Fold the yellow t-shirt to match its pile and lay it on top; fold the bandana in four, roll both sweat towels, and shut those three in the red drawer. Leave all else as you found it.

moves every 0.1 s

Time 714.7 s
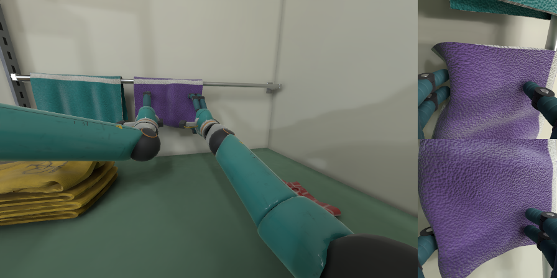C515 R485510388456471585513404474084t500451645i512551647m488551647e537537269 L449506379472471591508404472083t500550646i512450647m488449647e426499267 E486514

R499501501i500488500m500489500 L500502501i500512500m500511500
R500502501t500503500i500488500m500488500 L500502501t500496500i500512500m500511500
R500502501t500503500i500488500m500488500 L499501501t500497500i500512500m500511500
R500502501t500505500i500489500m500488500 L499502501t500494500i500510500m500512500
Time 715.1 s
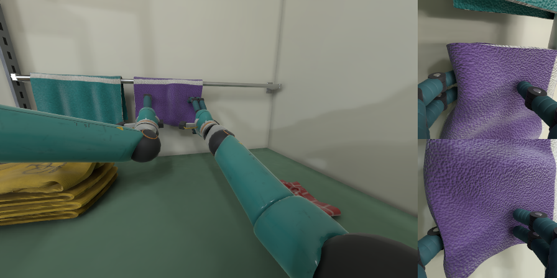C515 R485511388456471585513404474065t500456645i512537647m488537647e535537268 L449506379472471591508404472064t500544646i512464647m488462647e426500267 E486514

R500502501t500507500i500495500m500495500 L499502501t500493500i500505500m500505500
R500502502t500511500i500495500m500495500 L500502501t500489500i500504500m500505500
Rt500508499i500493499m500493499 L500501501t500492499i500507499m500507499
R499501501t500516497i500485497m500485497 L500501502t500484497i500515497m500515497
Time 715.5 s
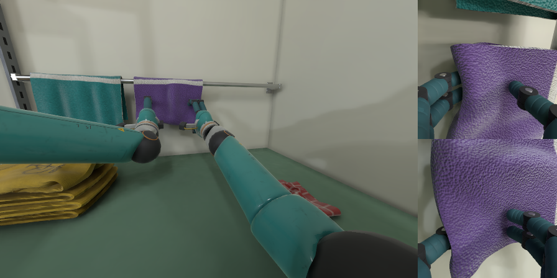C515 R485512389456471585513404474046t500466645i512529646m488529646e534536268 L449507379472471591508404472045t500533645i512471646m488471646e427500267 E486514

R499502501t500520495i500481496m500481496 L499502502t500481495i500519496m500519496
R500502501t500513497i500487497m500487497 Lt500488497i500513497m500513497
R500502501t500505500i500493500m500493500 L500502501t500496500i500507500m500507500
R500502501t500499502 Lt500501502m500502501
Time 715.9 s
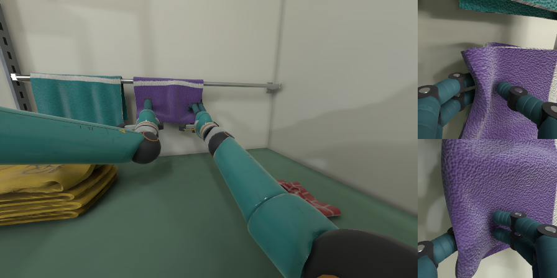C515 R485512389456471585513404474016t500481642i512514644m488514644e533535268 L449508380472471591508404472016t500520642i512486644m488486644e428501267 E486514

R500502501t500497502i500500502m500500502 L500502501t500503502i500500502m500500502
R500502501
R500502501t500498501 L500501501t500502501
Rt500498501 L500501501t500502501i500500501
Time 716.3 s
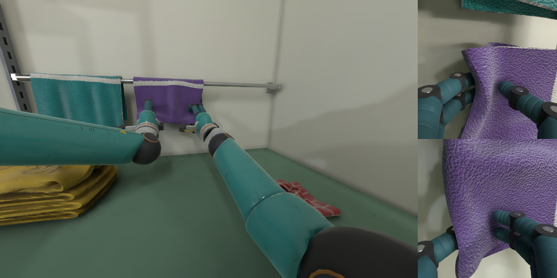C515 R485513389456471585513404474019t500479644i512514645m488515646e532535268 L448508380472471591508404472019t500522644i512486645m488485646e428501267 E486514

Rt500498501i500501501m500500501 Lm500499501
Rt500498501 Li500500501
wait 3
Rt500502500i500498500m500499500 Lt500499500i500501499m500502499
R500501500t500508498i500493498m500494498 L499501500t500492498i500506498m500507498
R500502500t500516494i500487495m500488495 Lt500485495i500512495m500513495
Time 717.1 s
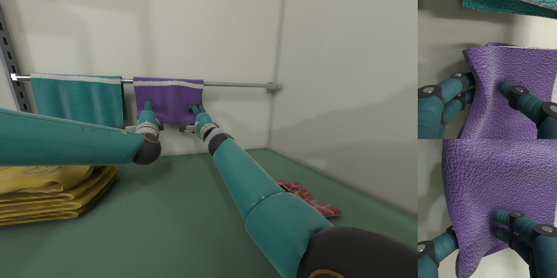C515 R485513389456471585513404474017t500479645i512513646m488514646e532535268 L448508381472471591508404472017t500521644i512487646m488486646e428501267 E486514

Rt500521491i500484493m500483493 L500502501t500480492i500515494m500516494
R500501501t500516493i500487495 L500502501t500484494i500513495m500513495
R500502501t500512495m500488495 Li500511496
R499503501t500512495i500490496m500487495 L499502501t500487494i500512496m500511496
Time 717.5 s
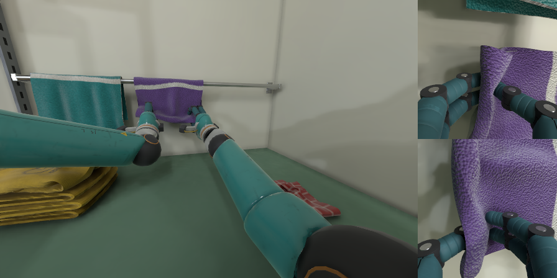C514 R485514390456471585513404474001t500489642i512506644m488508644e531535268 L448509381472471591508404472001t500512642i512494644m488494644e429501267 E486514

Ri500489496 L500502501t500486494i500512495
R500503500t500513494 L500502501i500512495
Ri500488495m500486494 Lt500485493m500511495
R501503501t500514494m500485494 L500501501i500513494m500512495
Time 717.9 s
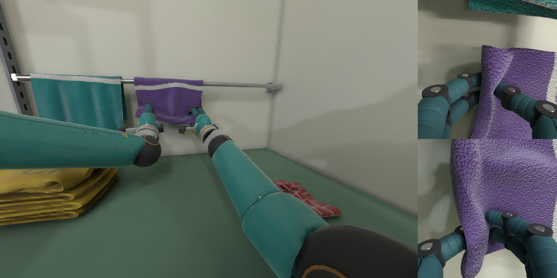C514 R484514389456471585513404474001t500489642i512506644m488508645e531534268 L448510381472471591508404472001t500513643i512495644m488495644e430502267 E486514

R501503501 L500502501
Ri500487494 Lt500484493
Rt500515493m500484493
hold
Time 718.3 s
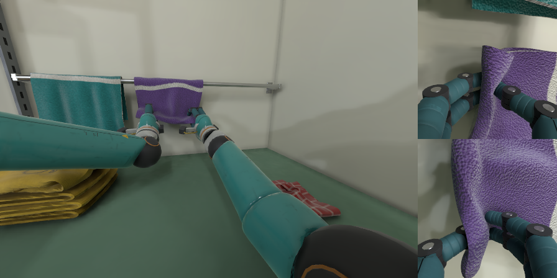C514 R485515390456471585513404474000t500490643i512505645m488506645e531534268 L448510381472471591508404472001t500513643i512495645m488495645e430502267 E486514

R500502501500500500500i500486494 Li500513494m500512494
Rm500486494
hold
Rt500515493 Li500514494
Ri500486493m500486493 Lt500483492
Rt500516492i500485493 Lm500513494
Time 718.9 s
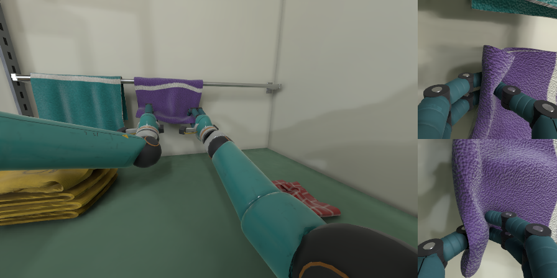C514 R485515390456470585513404474000t500490643i512505645m488505645e530534268 L448510381472471591508404472001t500513643i512495645m488495645e430502267 E486514

hold
hold
Rm500485493
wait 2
R503498497498500499500 L501499495498500500500
R504493492497500499500 L503497489496500499500
R506483490499501500500 L503496488496500499500
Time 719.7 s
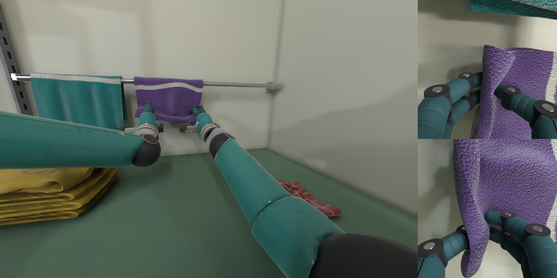C515 R486513388456473586512404476000t500490643i512505645m488505645e536537268 L449510379471474592508404475000t500513643i512495645m488495645e426501266 E486514

R502489487498500499500e560508518 L503496489497500499500
R500500486496499498500e558501518 L503497489497500499500i500514493e488493498
R499506485494498497500e549496515 L503497488496500499500
R501500486495498498500e537493512 L503495487496500499500
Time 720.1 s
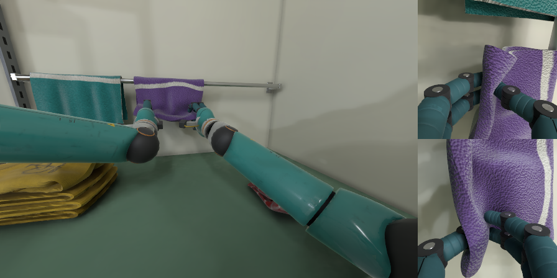C515 R487511383456478587510402480000t500490643i512504645m488504645e559539276 L450509374471479593506402480000t500513643i512495645m488495645e421499265 E486514

R502496487495499498500e528493509 L503496487497500499500
R503497487496500497500e523494508 L503499487496500499500
R503495488496500498500 L504497487496500499500
R501496492497499499500 L503497491498500499500
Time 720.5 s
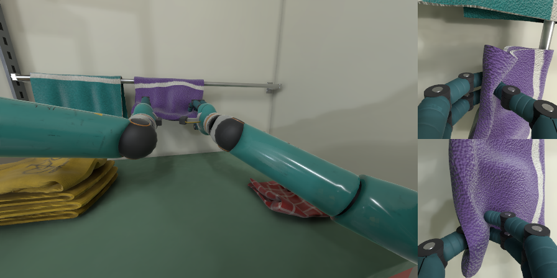C515 R489509378455485588507401487000t500490643i512504645m488504645e570536279 L452507368471485595505401486000t500512643i512495645m488495645e416497263 E486514

hold
R500500500
R500500500
L500500500
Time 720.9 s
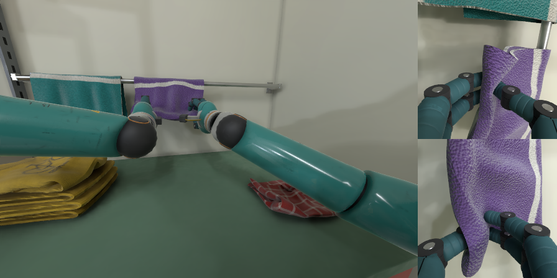C515 R489509377455486588507401488000t500490643i512504645m488504645e571535280 L452507367471486595504401487000t500512643i512495645m488495645e416497263 E486514

hold
R501493496498500499500 L501492496498500499500
R502483491496500498500 L502482491495500499500
R503475488495500497500 L502475488494501499500
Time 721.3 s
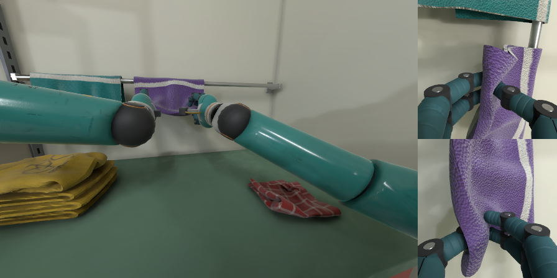C515 R489503374454490588505400491000t500490643i512504645m488504645e574533282 L453502364471491595503400491000t500512643i512495645m488495645e414494263 E486514

R503476487495500497500 L502475488494500498500
R503476488495500497500 L502475489495500498500t500483492
R503476489495500497500e510479514 L502475490495500498500
R502475489496500498500e508479513 L503474490496500499500
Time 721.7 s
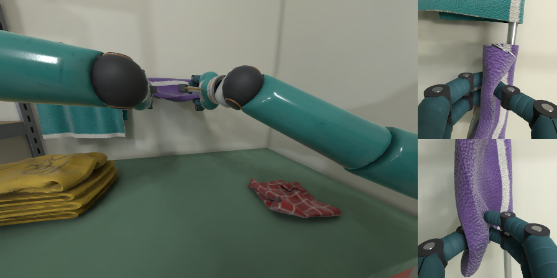C515 R491493369454498589501400499000t500490643i512504645m488504645e579524288 L454491359471499596500400499000t500512643i512495645m488495645e409487262 E486514

R502475489496500498500 L503474489497500499500
R503476490497500498500 L502475490497500499500
R503475490498500499500 L501475491497500499500
R502475490498500499500 L503474491497500499500m500514493
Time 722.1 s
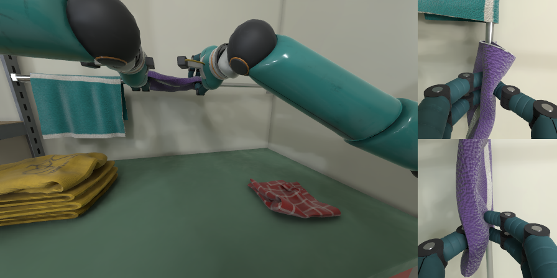C515 R492482365454503589499400503000t500490643i512504645m488504645e580517292 L455481355471504596499400504000t500512643i512495645m488495645e407480262 E486514

R503475491497500498500 L503474491
R503474491 L502474491498500500500
R502474491498500499500 L502474491498500499500
R502474491498500499500e500479510 L503473490498500499500
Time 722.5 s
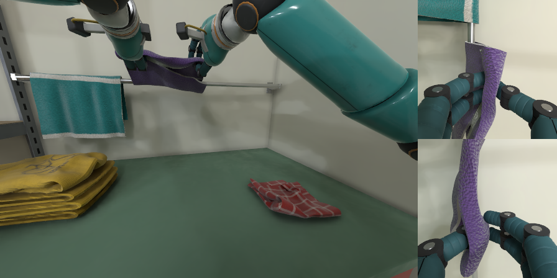C515 R493471361454507589497400506000t500490643i512504645m488504645e580510296 L456469351471507595498400507000t500512643i512495645m488495645e407473261 E486514

R503474490498500499500 L504472489498500499500i500515493
R502482493 L502482493
R501493498 Lt500483492
hold
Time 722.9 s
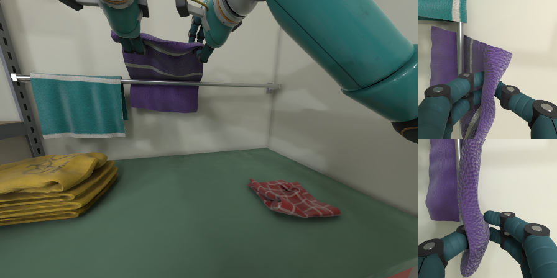C515 R494465359454509589496400508000t500490643i512504645m488504645e580503299 L457463349471509595497400509000t500512643i512495646m488495645e407468261 E486514

hold
hold
hold
hold
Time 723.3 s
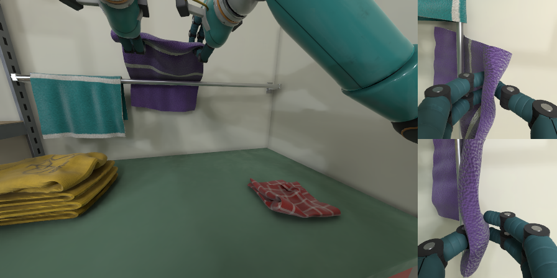C515 R494464359454508589496400507000t500490643i512504645m488504645e580503299 L457463349471509595497400508000t500512643i512495646m488495645e407468261 E486514

hold
hold
hold
hold
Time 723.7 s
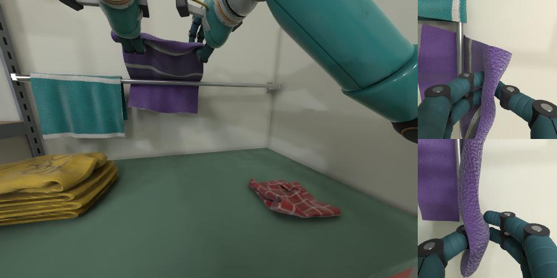C515 R494465359454508589496400507000t500490643i512504645m488504645e580503299 L457463349471509595497400508000t500512643i512495646m488495645e407468261 E486514

hold
hold
hold
hold
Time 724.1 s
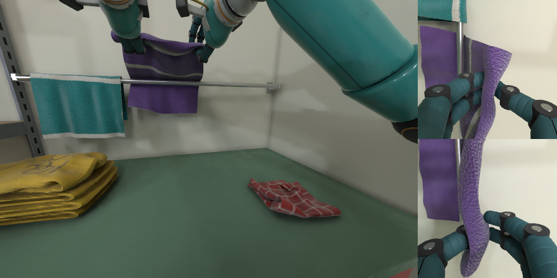C515 R494465359454508589496400507000t500490643i512504645m488504645e580504299 L457463349471509595497400508000t500512643i512495646m488495645e407468261 E486514

B497500500
B489501500
B479501500
R500497495500500500500 B469501500
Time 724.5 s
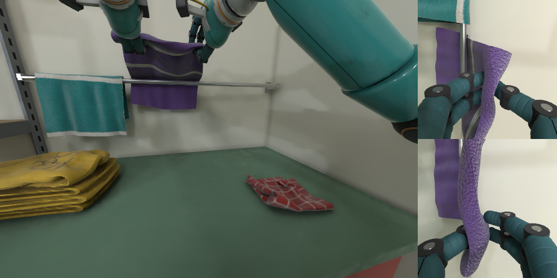C515 R493465359454509589496400508000t500490643i512504645m488504645e579503300 L457463349471509595497400509000t500512643i512495646m488495645e407468262 E486514

B460502500
R501499498 B451503500
B445503500
B440503500
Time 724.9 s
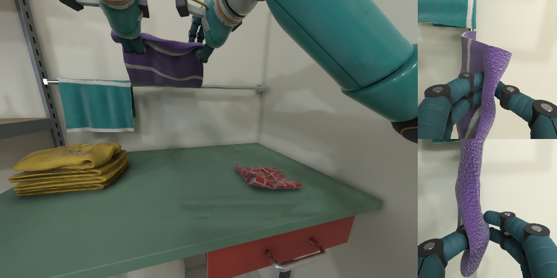C515 R493465359454509589496400508000t500490643i512504645m488504645e579503302 L457463349471509595497400508000t500512643i512495646m488495645e406468264 E486514

B436503500
B433503500
L500499499 B433503500
B435503500
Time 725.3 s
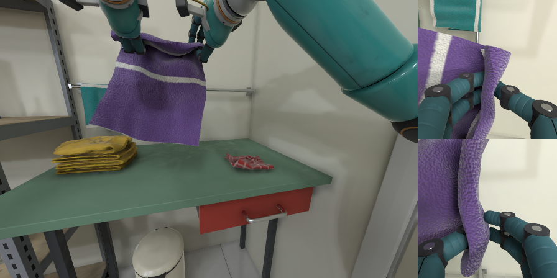C514 R493464359454509589496400508000t500490643i512504645m488504645e579503303 L457463349471509595497400508000t500512643i512495646m488495645e406468265 E486514

B437503500
B442503500
B448503500
B455502500
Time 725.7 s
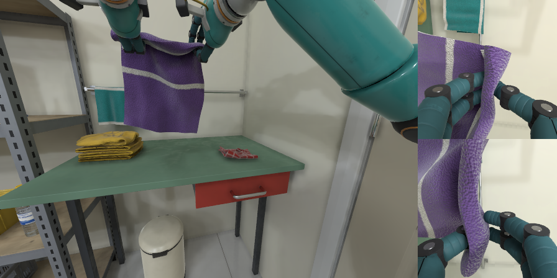C514 R493464359455509589496400508000t500490643i512504645m488504645e579503302 L457463349471509595497400508000t500512643i512495646m488495645e406468264 E486514

B463502500
B472501500
B482501500
hold
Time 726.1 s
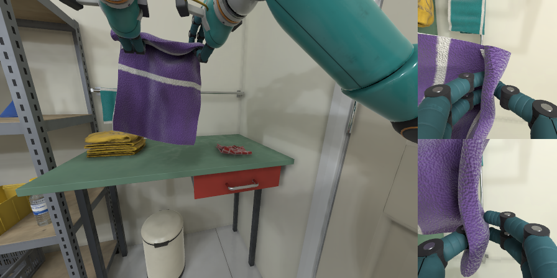C514 R494464359455509589496400508000t500490643i512504645m488504645e579503300 L457463349471509595497400508000t500512643i512495646m488495645e407468262 E486514

hold
hold
hold
hold
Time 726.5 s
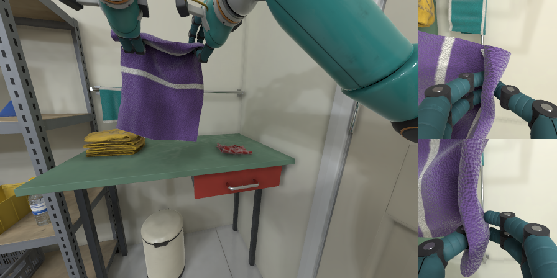C515 R493465359455509589496400508000t500490643i512504645m488504645e579503299 L457463349471509595497400508000t500512643i512495646m488495645e407468261 E486514

hold
hold
hold
R500500500 L500500500
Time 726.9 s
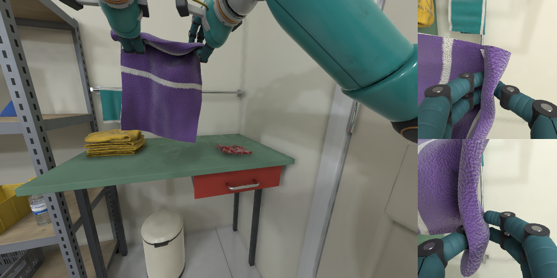C515 R493465359455509589496400508000t500490643i512504645m488504645e579503299 L457463349471509595497400508000t500512643i512495646m488495645e407468261 E486514

hold
hold
hold
hold
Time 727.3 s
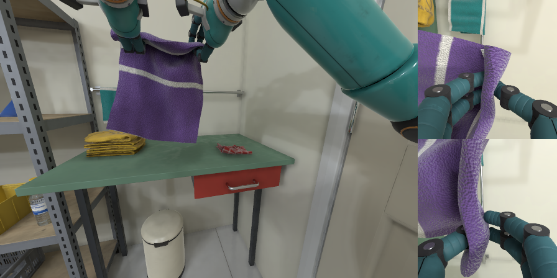C515 R493464359454509589496400508000t500490643i512504645m488504645e579503299 L457463349471509595497400508000t500512643i512495646m488495645e407468261 E486514

hold
hold
hold
hold
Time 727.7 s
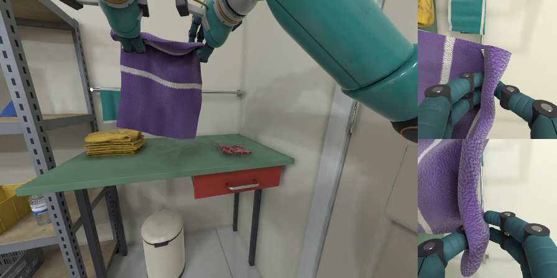C515 R493464359454509589496400508000t500490643i512504645m488504645e579503299 L457463349471509595497400508000t500512643i512495646m488495645e407468261 E486514

hold
hold
hold
hold
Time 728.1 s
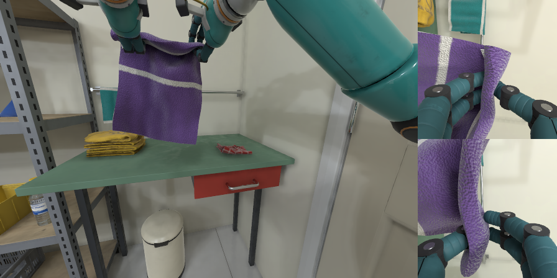C515 R493464359454509589496400508000t500490643i512504645m488504645e579503299 L457463349471509595497400508000t500512643i512495646m488495645e407468261 E486514

hold
hold
hold
hold
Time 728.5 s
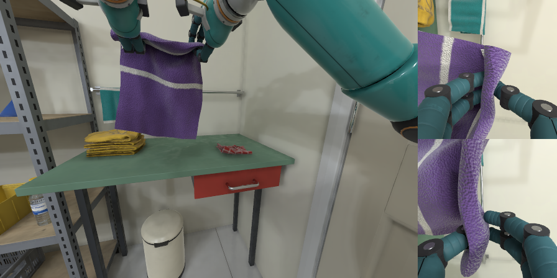C515 R493464359454509589496400508000t500490643i512504645m488504645e579503299 L457463349471509595497400508000t500512643i512495646m488495645e407468261 E486514

hold
hold
hold
hold
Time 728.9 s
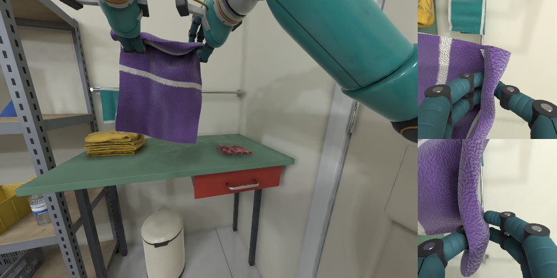C515 R493464359454509589496400508000t500490643i512504645m488504645e579503299 L457463349471509595497400508000t500512643i512495646m488495645e407468261 E486514

hold
hold
hold
hold
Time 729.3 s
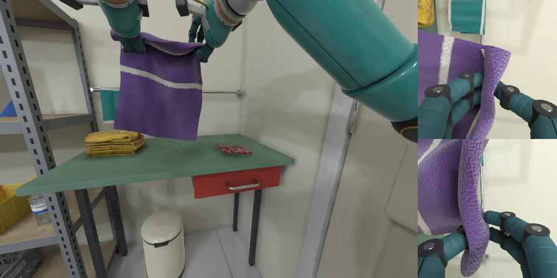C515 R493464359454509589496400508000t500490643i512504645m488504645e579503299 L457463349471509595497400508000t500512643i512495646m488495645e407468261 E486514

hold
hold
hold
hold
